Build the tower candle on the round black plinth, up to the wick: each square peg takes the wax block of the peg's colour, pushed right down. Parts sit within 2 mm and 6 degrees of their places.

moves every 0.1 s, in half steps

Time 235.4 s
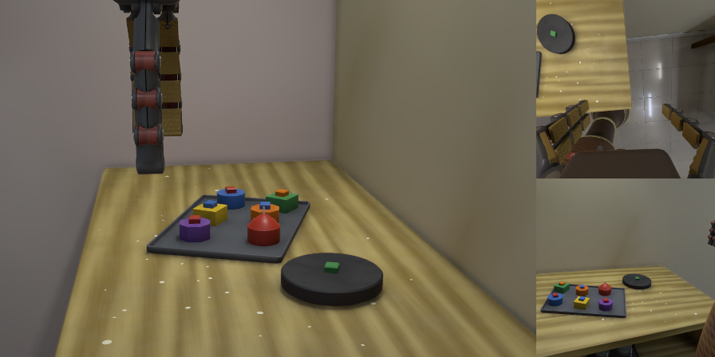C514 R477527391500600500512500401132e409382417

R497496501500500500460
R499498508500500500460
R501500518500500500460
R503506538500496500500
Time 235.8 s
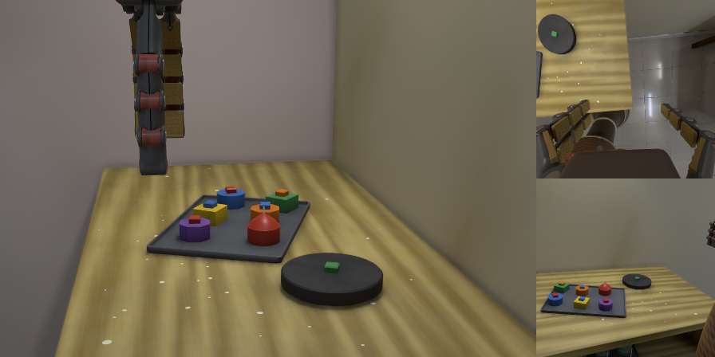C514 R478528393500600500512500401126e409382417

R508510560500494500460
R513516584500490500460
R518520604500486500460
R517522615501482498460
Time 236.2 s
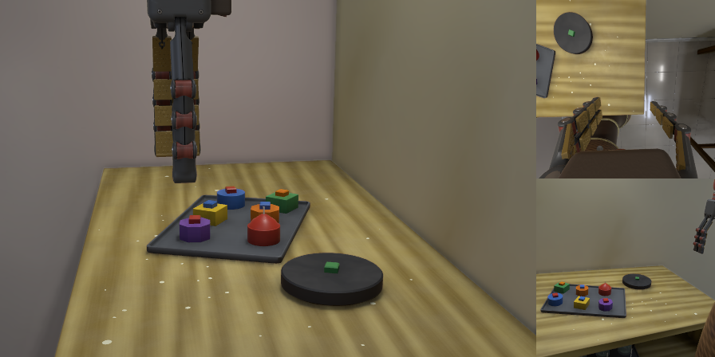C514 R481532411499600499520499402091e413383424

R518522617501480498466
R517524615501480498500
R517524615502480501500
R520524614503480499500
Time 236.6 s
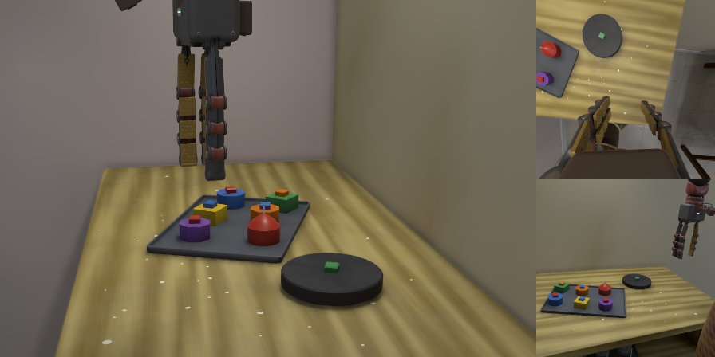C514 R485537434499600499533499406062e418386434

R522524614503478499500
R520524614503478499500
R519524615503480499500
R520524614503480499500
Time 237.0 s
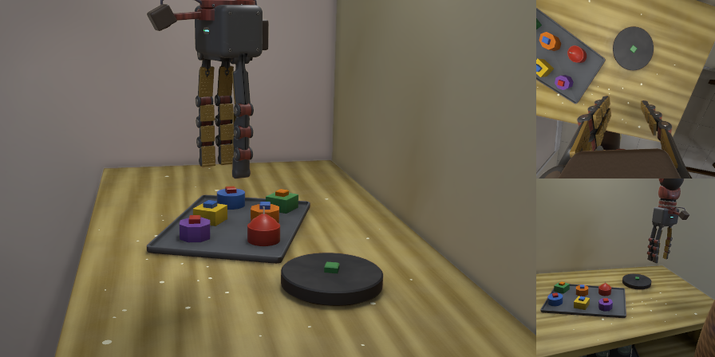C514 R490543458500600499547499411062e424391446

R520526614503480499500
R521526612503478499500
R521524612503478499500
R521524612503480499500
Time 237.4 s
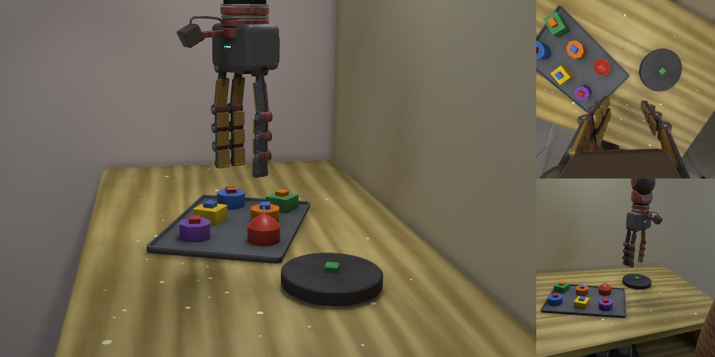C514 R494549481500600499559499419062e429398459

R521524612503480499500
R521526612503480499500
R523524613503480499500
R520526614503480499500
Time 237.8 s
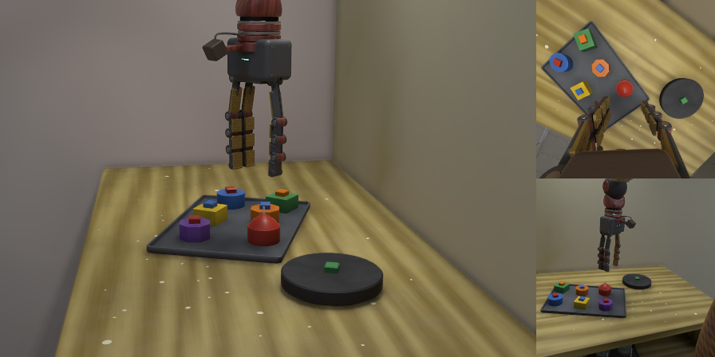C514 R498554504500600499570500428062e433407472

R520524614503478499500
R521526612503478499500
R522526610503480499500
R522528610503482499500
